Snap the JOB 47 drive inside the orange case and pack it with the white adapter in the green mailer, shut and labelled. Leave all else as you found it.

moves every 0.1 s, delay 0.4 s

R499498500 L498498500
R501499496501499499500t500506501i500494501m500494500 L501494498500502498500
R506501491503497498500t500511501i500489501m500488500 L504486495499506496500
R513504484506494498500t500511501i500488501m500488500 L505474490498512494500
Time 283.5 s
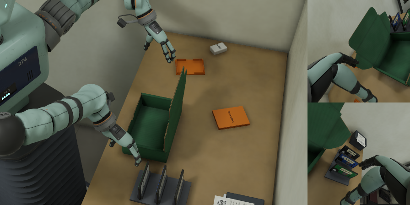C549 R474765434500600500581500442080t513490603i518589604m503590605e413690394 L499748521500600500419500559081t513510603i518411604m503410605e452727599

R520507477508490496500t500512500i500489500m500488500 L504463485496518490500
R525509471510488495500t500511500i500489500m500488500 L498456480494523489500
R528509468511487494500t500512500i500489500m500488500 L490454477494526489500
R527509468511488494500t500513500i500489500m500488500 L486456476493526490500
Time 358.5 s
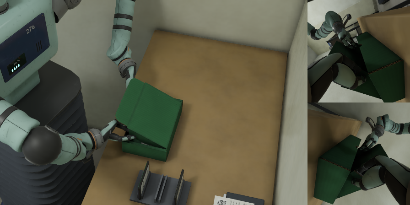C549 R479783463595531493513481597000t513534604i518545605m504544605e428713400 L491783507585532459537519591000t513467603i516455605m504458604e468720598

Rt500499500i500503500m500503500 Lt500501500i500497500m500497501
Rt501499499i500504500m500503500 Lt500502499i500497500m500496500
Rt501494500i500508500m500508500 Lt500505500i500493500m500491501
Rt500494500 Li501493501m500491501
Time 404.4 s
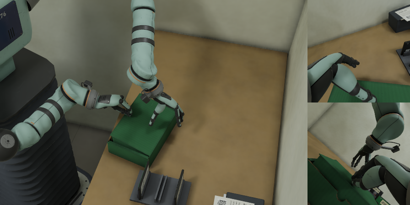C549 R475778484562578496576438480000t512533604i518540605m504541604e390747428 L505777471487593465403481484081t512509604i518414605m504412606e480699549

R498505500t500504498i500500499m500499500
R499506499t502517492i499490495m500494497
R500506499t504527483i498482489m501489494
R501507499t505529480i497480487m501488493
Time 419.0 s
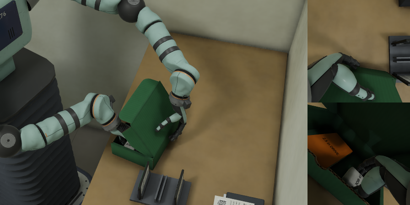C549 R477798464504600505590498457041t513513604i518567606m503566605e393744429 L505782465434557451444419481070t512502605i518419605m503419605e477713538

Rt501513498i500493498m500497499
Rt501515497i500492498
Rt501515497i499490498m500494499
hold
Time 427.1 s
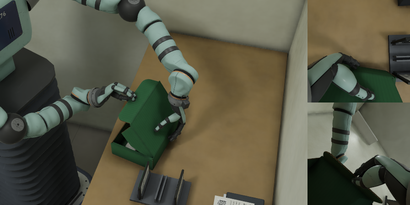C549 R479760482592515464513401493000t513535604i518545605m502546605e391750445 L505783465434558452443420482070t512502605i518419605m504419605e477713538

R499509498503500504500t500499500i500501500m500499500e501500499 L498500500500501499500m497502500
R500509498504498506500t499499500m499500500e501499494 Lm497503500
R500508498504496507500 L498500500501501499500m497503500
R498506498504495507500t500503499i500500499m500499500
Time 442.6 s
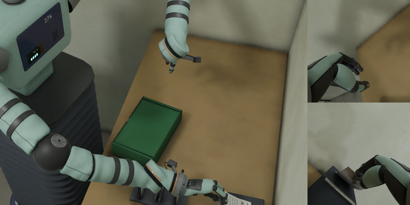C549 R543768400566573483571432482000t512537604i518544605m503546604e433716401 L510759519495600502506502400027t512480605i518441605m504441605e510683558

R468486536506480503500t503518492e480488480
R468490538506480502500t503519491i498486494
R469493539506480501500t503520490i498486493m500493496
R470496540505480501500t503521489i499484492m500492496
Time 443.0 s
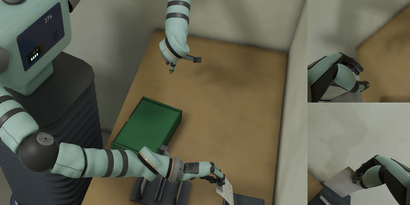C549 R536756410564577500577436493000t513537604i519544605m504546605e427704391 L510759519495600502506503400027t512480605i518441605m504441605e510683558

R470498540505480500500t504522489
R470499541505480499500t504523488i498484491
R470501542504480497500
R471503542503480496500t504525487i497483491m500491495 L498499499
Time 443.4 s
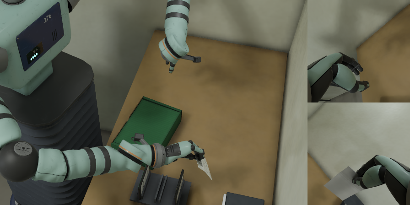C549 R522754428559577524577438511000t512537604i518544605m504545605e418705385 L510759519495600502506503400027t512480605i518441605m504441605e510683558

R472505542503481496500e480561517 L496501493
R473507542502480495500t504526485i498481490m501490495 L493503485
R474508541501480494500t505527484i497480489m501490494 L489506473
R476509541500480493500 L485509463
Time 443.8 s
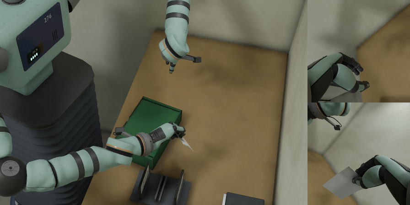C549 R511754444552574542571435527000t512537604i518543605m504546605e412715383 L510759519495600502506503400027t512480605i518441605m504441605e510683558

R479511540499479492500t505528483i498479488m500489494 L484510460
R481511537498480492500 L485510461
R486509528497485493500t505530482i498478487m500488494 L488507471
R492506518498490495500 L492504482
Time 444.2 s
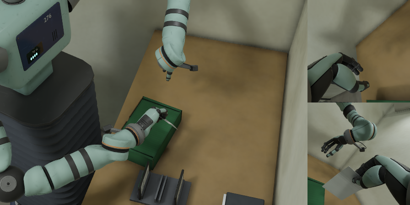C549 R498758465541569559552429547000t512537603i518544605m504545605e404742395 L506763507495600503506503400027t512480605i518441605m504441605e511688547

R495502510499494498500t505531481i498477486m498488493 L495501492
hold
hold
hold
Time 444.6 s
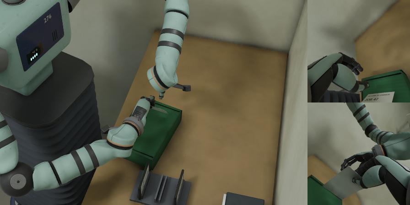C549 R492763478534567566531426559000t512538603i517544605m504545605e407748402 L501766494495600503506503400027t512480605i518441605m504441605e509692533

hold
hold
hold
R500499500
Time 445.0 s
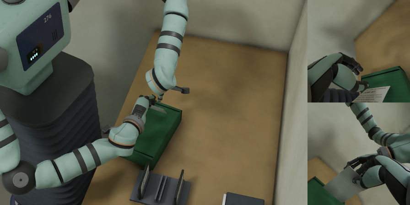C549 R492763478533567566530426560000t511537603i517544605m501545604e408748402 L500766494495600502506503400027t512480605i518441605m504441605e509693533

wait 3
R497505498
R495513494
R492517489
R491519485 L499500499
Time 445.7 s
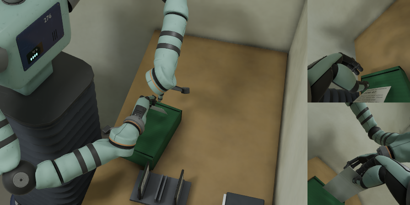C549 R492763478533567566530426560000t511537603i517544605m501545604e408748402 L500766494495600502506503400027t512480605i518441605m504441605e509693533

R491520484 L496505494
R492521485 L493512489
R493521488 L491519484
R495520491 L489524480
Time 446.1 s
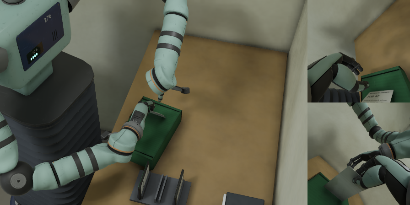C549 R490768475533567566530426560000t511537603i517544605m501545604e405750403 L500766494495600502506503400027t512480605i518441605m504441605e509693533

R497516495 L489525481498500499500
R498511497 L490524484496500499500e492525487
R498505499 L493520491e494521494
L497515497498500500500
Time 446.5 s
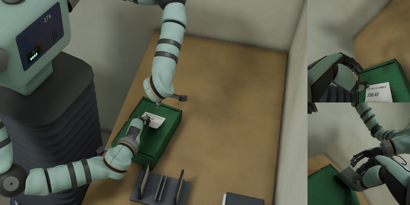C549 R487778469533567567530426560000t511537603i517544605m501545604e400753404 L498772489495600503506503400027t512480605i518441605m504441605e508697528

R499499501 L499511500
Rt505524487i499481490m503490494 L499508501500500500500
Rt501509496i500493497m501497498 L499508501i499500500
Rt500499500i500501500m500501500 Lt500501500
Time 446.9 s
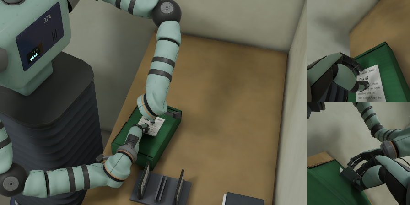C549 R486784467533567567530426560000t511537603i517544605m501545604e399754405 L494784481495600500506500400027t512480605i518441605m504441605e504708521

Rt500499500i500501500m499501500 Li499500501
Rt501498500i500502500m499502500 Lt501502501
Rt501498500i500502500m499502500 Lt501501501i499499501
Rt501493500i500506500m500506500 Lt501494500i500502500m500502500
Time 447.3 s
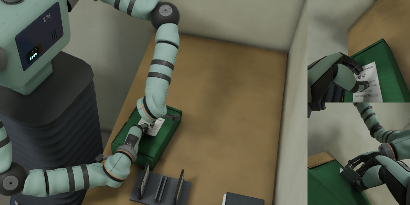C549 R486784467533567566530426560000t511537603i517544605m501545604e399754405 L494785481496600499507499400026t512479604i518441605m504441605e504709521

Rt502489500i500507500m501507500 Lt502489498i500506499m500504500
Rt503488500i500506500
Rt504490501m502503501 Lt501493499i499505499m500501500
Rt504492501i500502500m502501501 Lt500499500
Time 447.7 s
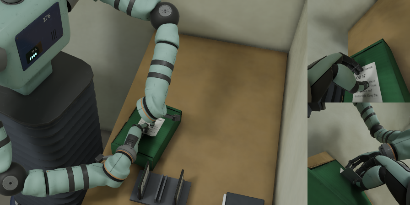C549 R486784467533567566530426560000t510534603i518546605m500548604e399754405 L494785481496600499506500400026t512480604i518441605m504441605e504709521

R499498498 Lt500503501i499502500m500498500
R498498496t504493501m501500500 Lt500505501i500501501
R496499494t504493502
R495499492 Lt500506501i500500501m500499500
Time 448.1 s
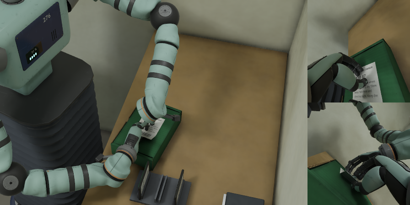C549 R486784467533567566530426560015t511525603i518553605m502554605e399754405 L494785481496600500507500400016t513472603i518442604m504444605e504709520

R495499490
R494499489 Li500497501
R494499488499500500500 Lt501503501
R495499488 Lt502502501
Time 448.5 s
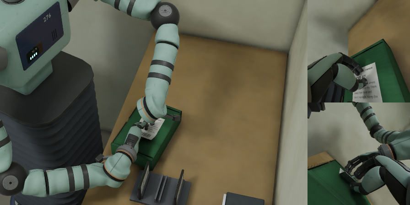C549 R486783467533567567530426560017t512524604i518554605m503554605e399754405 L494786482496600500507500400018t512473603i517444604m504442605e504709520

R495500490 Lm500499500
R496500492t499495501
R497500494t498495501 Lt502503501
R498501496
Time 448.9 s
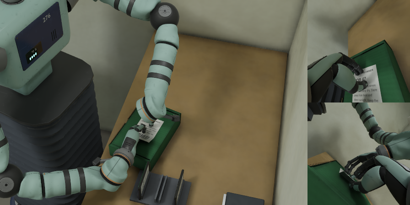C549 R483783462533567566530426560018t515523605i518554605m503554605e396753402 L494786481496600499506499400020t510477603i517447604m504442605e504709521

Rt497496501
hold
Rt497495501 L501507503501500500500
hold
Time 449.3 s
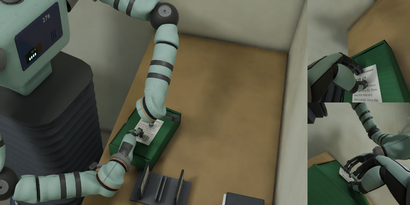C549 R482783459533567566530426560018t515524605i518554605m503554605e395752401 L494786481496600499506499400020t510477603i517446604m504441605e504709521

R501500500t496495500
L501507502502500501500
L501508502503500501500
Rt497495501 L501508502503500500500
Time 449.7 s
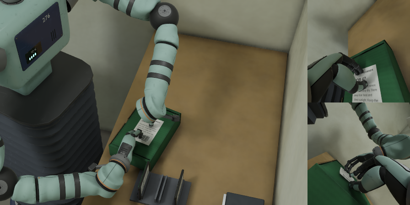C549 R481783458533567566530426560017t514525605i518554605m503554605e394752401 L494786481496600499506499400021t510477603i517447604m504441605e504709521

Rt497495501
R500500499
R500500498
R500500498
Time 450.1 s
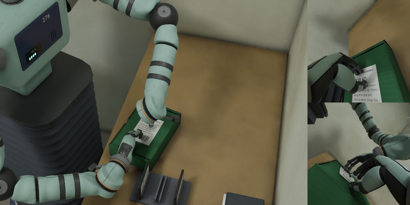C549 R481783458533567566530426560017t513524604i518554605m503554605e395752401 L494786481496600501507501400020t510477603i517446604m504441605e503709519

R500500498
R500500499
Rt500494501
hold
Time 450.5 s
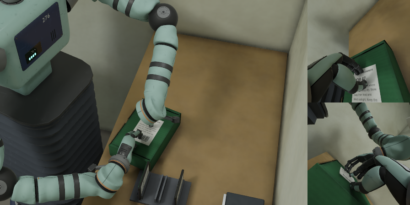C549 R481783458533567566530426560017t512525604i518554605m503554605e394752400 L494786480496600501507501400020t510476603i517446604m504441605e503709519

hold
Rt501494501
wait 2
Rt501494501
L501509504
Rt502494501
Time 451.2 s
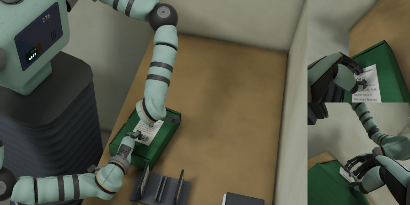C549 R481783457533567566530426560016t511525604i518554605m503554605e394752400 L494786480496600501507501400020t510476603i517446604m504441605e503709519

hold
R500500499
R499500498t502494501
R499500498
R499500498
hold
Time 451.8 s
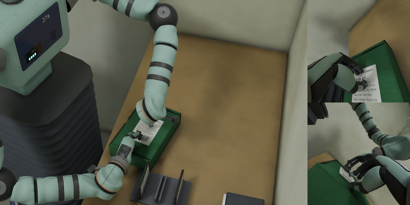C549 R481783457533567566530426560017t512525604i518554605m503554605e394752400 L494786480496600501507501400020t510476603i517446604m504441605e503709519

hold
hold
Rt500495501
Rt499495501
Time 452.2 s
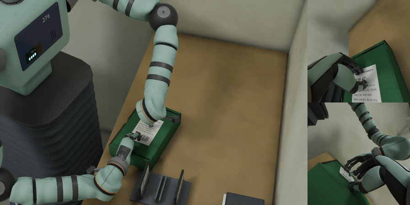C549 R480783456533567566530426560017t514524605i518554605m503554605e393752400 L494786481496600501507501400020t510476603i517446604m504441605e503709519

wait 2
R501493500
R500486498t499492500i500503500m500503500 L501508503
R495481489t499491499i500509500m500509500 L501501503
R489480479i500511500m500511500e485492486 L500494502
R483479471 L495489492501501500500
R479479465t501498500 L489488480t501502501i500498501
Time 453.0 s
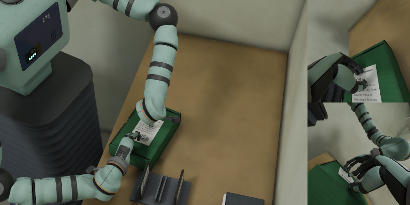C549 R480781455533567566530426561021t513521605i518554605m503554605e393751399 L494786480496600501507501400020t510476603i517446604m504441605e503709519

R477482464 L485491474500501500500i500499500
R479485468 L485496475500502500500
R485489477 L490502483498501500500
R492493486 L495507492497501500500
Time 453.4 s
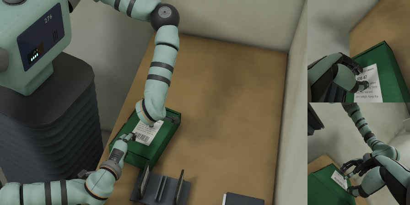C549 R475773444533568566530427561039t512513604i518564605m503565605e386747393 L493783478496600502506502400025t512479604i517442605m504441605e503707518

R497497495 L499509499496501500500
L500509501
R500499501 L499506501505500500500
L499503500512500500500
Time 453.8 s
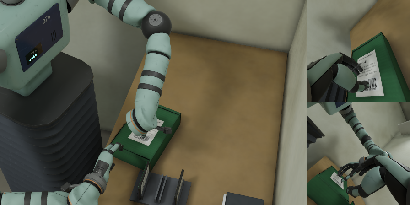C549 R467767431533567566530426560040t513513605i518565605m503565605e378741386 L487783468496600501504501400027t512481605i517441605m504441605e497707508

L499504499509500501500
L500505501504500501500t500499500
hold
L500505504
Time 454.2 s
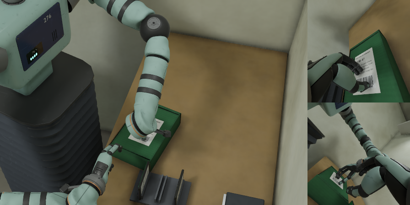C549 R466767430533568566530426561040t513513605i518565605m503565605e377740386 L487785468496600506503507400028t513481604i517441605m504441605e494709504

Lt500502500
Lt500502501
Lt500502501
hold
